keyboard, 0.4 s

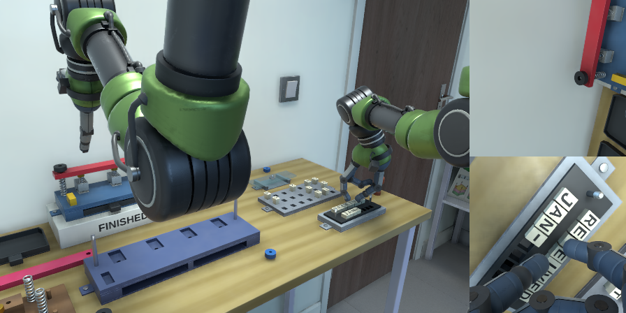R 319 410 862, -18 98 6, -97 -19 15, 0, tips 0 -8 145, 12 21 147, -12 -22 98. L -312 168 723, -48 55 68, 32 83 -45, 126, tips 0 75 145, 12 -74 147, -12 -74 147. Base. Camera 471, 1 34 94, 100 -2 0

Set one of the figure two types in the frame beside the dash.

R> a30 w25 i3 e32 j6
